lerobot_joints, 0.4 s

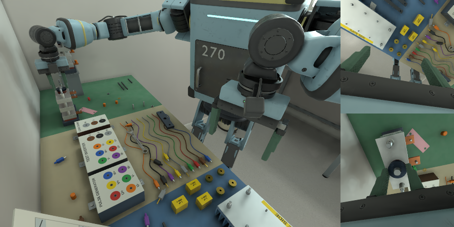R joints 64 67 -49 71 75 -92 109, 455 -582 167, 0 0 -100, -94 35 0, 37. L joints 95 44 -78 117 -90 99 -107, 393 180 268, 0 0 -100, 0 -100 0, 110. Torso joints 506. Base. Camera 717 234 529, -66 -50 -56, -62 78 4
{"right_j1.pos": 64.0, "right_j2.pos": 66.7, "right_j3.pos": -49.2, "right_j4.pos": 70.8, "right_j5.pos": 75.2, "right_j6.pos": -91.9, "right_j7.pos": 109.4, "right_grip.pos": 34, "left_j1.pos": 94.7, "left_j2.pos": 43.7, "left_j3.pos": -78.2, "left_j4.pos": 117.0, "left_j5.pos": -90.1, "left_j6.pos": 98.9, "left_j7.pos": -107.1, "left_grip.pos": 100, "t1.pos": 506.0, "forward.pos": 0.0, "left.pos": 0.0, "turn_left.pos": 0.0}

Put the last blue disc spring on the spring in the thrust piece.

{"right_j1.pos": 63.5, "right_j2.pos": 66.6, "right_j3.pos": -49.2, "right_j4.pos": 70.8, "right_j5.pos": 75.1, "right_j6.pos": -91.3, "right_j7.pos": 109.4, "right_grip.pos": 0, "left_j1.pos": 94.7, "left_j2.pos": 43.7, "left_j3.pos": -78.2, "left_j4.pos": 117.0, "left_j5.pos": -90.1, "left_j6.pos": 98.9, "left_j7.pos": -107.1, "left_grip.pos": 100, "t1.pos": 505.9, "forward.pos": -0.1, "left.pos": -0.1, "turn_left.pos": 0.0}
